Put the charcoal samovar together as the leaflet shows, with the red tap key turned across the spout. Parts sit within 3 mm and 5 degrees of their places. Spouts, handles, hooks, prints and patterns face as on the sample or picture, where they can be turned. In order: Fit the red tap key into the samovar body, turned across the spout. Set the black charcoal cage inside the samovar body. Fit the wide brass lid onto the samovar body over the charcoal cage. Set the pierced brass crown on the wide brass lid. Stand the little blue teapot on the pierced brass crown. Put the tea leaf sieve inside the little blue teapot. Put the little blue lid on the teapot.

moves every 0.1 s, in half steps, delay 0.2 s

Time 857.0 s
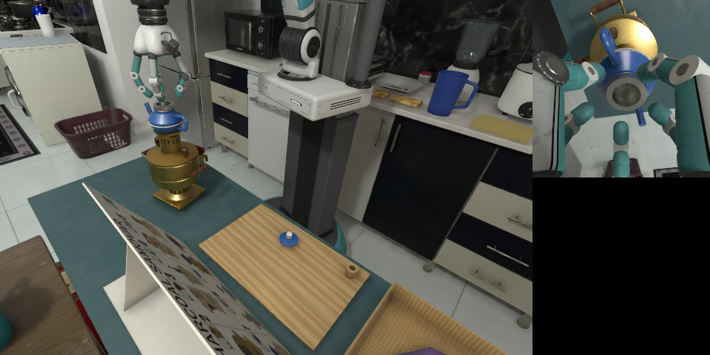C535 R446557421500600500405500531056t500464646i534489647m521529647r479529647l466489647e514459490

R589536453500502500500t500502500i496501499m498497499r502497499l504501499
R588540455t500506497i491503496m494492496r506492496l509503496
R586546457498502498500t500503500i498501500m499498500r501498500l502501500
R584550458498502498500t500503500i498501500m499499500r501499500l502501500
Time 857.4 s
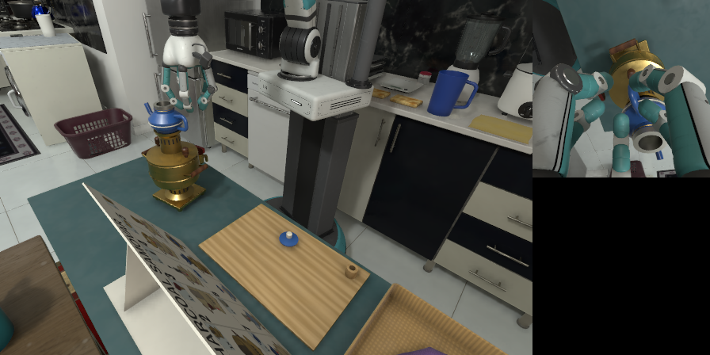C535 R465563410499600501405499532036t500473647i524492646m515521646r485521646l476492646e518459486

R582554458t500504498i496501498m498497498r502497498l505502498
R580556458500502498500t500500501i500500501m500500501r500500501l499500501
R578560459500504498500t500502499i497501499m498498499r502498499l503501499
R578562459t500498502i503499502m502503502r498503502l497499502
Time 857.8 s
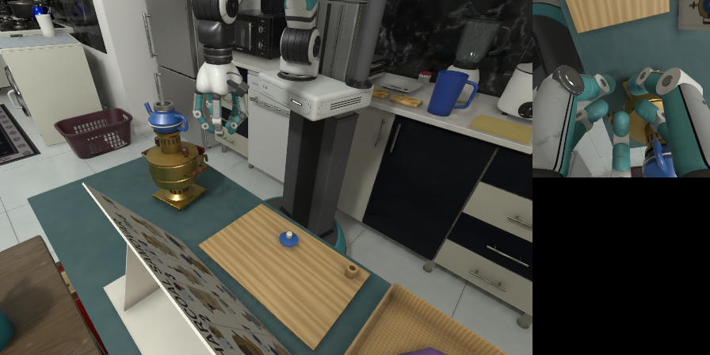C535 R484575400500600500406499534027t500479645i519494645m512517644r488517644l481494645e520461479

R577564461498502500500m501501501r499501501
R573566463
R569570464498502498500
R567574464
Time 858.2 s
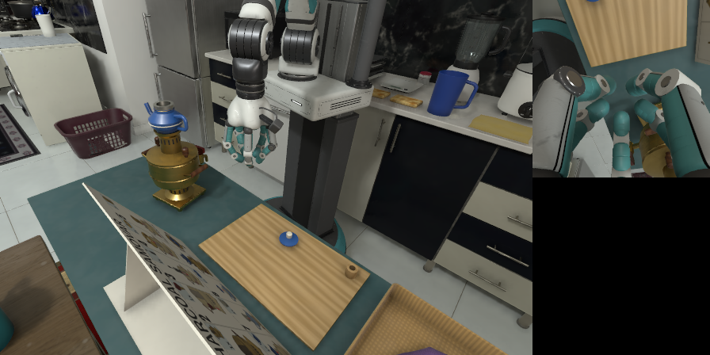C535 R500589390499600500407499536030t500477647i521493646m513519646r487518646l479493646e523466468

R563578467498502500500
R560580472498502500500
R551582475
R541580481500502498500
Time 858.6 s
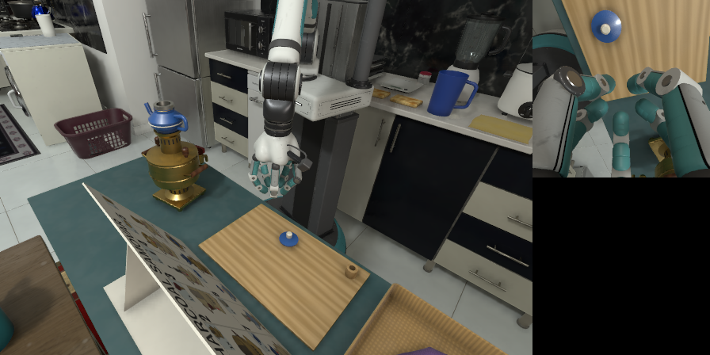C535 R515606382499600500407499537031t500477647i522493646m514519646r487518646l479493646e527475455

R529570489
R515556493
R506538499498502500500
R502522502
